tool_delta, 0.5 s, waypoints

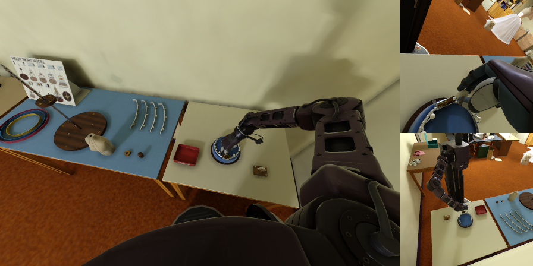R 139 623 308, 0 100 0, -90 0 -44, 7, tips 11 30 104, 20 48 105, 6 51 106, -8 36 48, -18 35 43. Base. Head -10 56. Camera 752, 0 83 56, 100 0 0

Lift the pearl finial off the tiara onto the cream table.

R499499500500500526493t502513496i499494498m499491496r500500500l500500500 B500500500 E500499
